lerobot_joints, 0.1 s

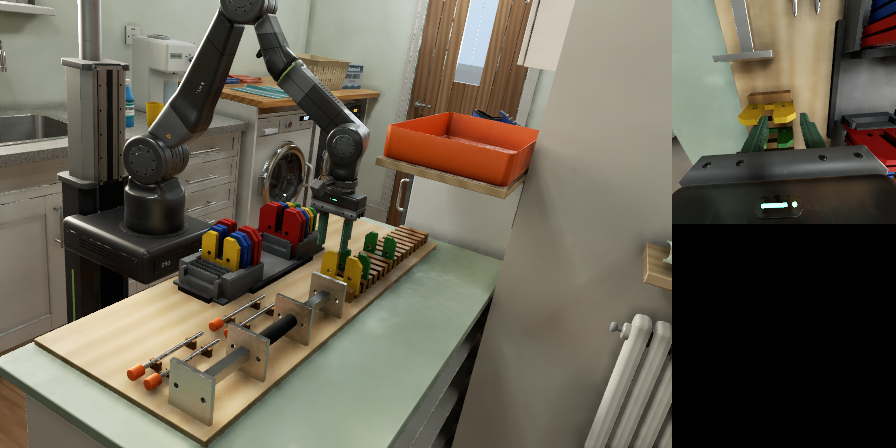R joints -15 35 90 0 55 -75, 536 57 128, 0 0 -100, -100 0 0, 45. Torso joints 517. Base. Camera 1011 -914 573, -41 84 -35, 87 48 14
{"j1.pos": -14.6, "j2.pos": 35.1, "j3.pos": 89.8, "j4.pos": 0.0, "j5.pos": 55.0, "j6.pos": -75.2, "grip.pos": 41, "t1.pos": 517.5, "forward.pos": 0.0, "left.pos": 0.0, "turn_left.pos": 0.0}

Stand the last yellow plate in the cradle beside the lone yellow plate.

{"j1.pos": -14.6, "j2.pos": 35.3, "j3.pos": 90.0, "j4.pos": 0.0, "j5.pos": 54.6, "j6.pos": -75.2, "grip.pos": 41, "t1.pos": 517.4, "forward.pos": 0.0, "left.pos": 0.1, "turn_left.pos": 0.0}
